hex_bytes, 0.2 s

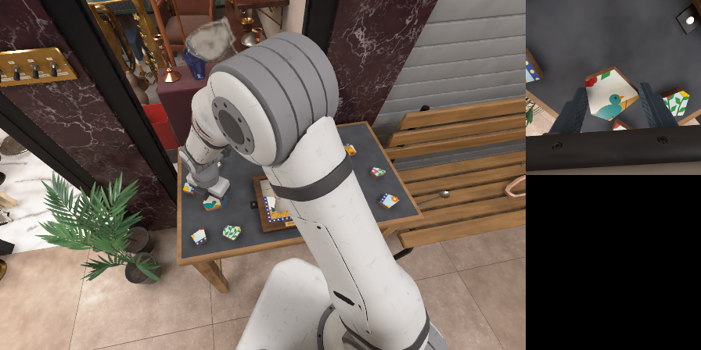R -150 669 351, 0 100 1, 90 0 -44, 58. Base. Head 26 57. Camera 739, 0 83 55, 100 0 0

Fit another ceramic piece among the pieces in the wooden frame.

913A1F7DF8067FF731845800800800800800
